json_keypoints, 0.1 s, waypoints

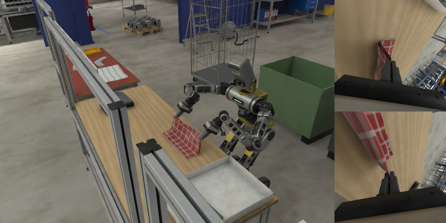R 560 -175 928, 59 -30 -75, 77 -5 63, 3. L 569 148 927, 60 -30 -74, 77 -4 64, 3. Base. Camera 1434 1265 1977, -42 -75 -51, -86 51 -6
{"right": {"points": [489.0, -138.8, 1018.1, 551.6, -174.0, 921.2, 569.0, -175.1, 935.5]}, "left": {"points": [497.5, 184.4, 1016.2, 578.1, 147.4, 934.6, 560.4, 148.4, 919.9]}, "base": [0.0, 0.0, 0.000]}

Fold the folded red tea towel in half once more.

{"right": {"points": [467.8, -137.3, 995.7, 535.0, -172.4, 902.1, 550.2, -173.3, 915.5]}, "left": {"points": [476.9, 185.8, 994.3, 561.1, 147.8, 916.6, 542.1, 148.9, 899.6]}, "base": [0.5, 0.0, 0.000]}
